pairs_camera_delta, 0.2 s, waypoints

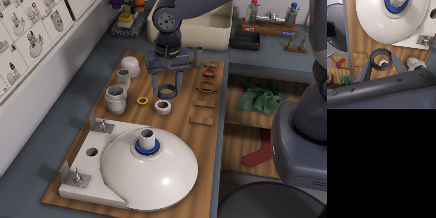R 9 -57 918, -1 76 66, -97 14 -18, 53. Base. Camera 1494, 2 -76 -65

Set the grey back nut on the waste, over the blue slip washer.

position x=+0 y=+16 z=-40 rotation rx=+0.3 ry=-13.3 rz=-11.4 grip=-8 | base forward=+0 left=+0 turn_left=+0.0
